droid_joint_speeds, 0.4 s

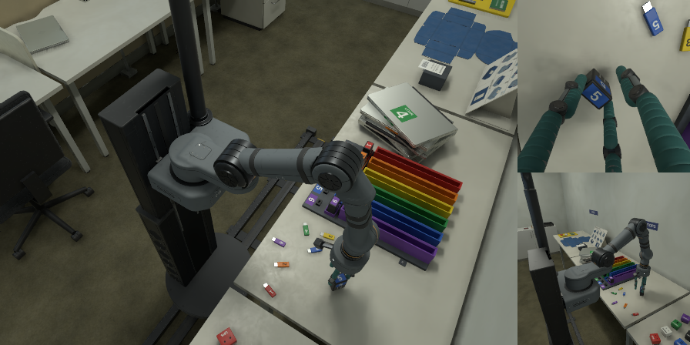R joints -3 -1 54 109 1 23 -61, 555 44 68, -5 4 -100, -79 61 6, 52. Torso joints 856. Base. Camera 591 -477 1192, -33 51 -79, 84 54 0

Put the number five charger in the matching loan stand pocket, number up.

[-0.14, -0.13, -0.54, 0.22, -0.18, 0.38, -0.02, 0.90, 0.000, 0.000, 0.000, 0.000]
